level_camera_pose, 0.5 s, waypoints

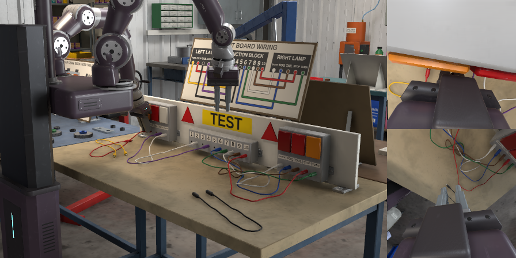R 91 267 1551, 1 99 14, 100 0 -3, 21. L -202 467 2134, 27 93 26, 69 0 -72, 11. Base. Camera 530, 0 21 98, 100 0 0
R523567638501599514600500497021 L450617784527593526569500428011 B500500500

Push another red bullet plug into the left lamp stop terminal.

L450617784529591528569500428000 B500500499
